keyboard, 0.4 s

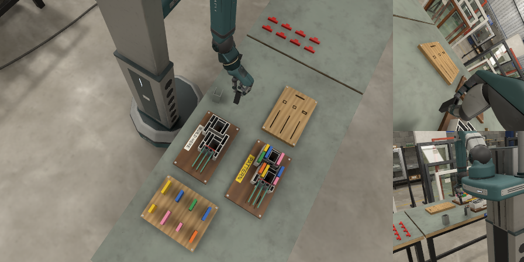R 195 961 512, -7 98 -20, 84 -5 -53, 9, tips 15 29 124, 16 61 125, 7 45 63. Base. Camera 1960, 2 94 33, 100 -2 0

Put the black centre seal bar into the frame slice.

> d1 w3 x9 B -11 0 0.0
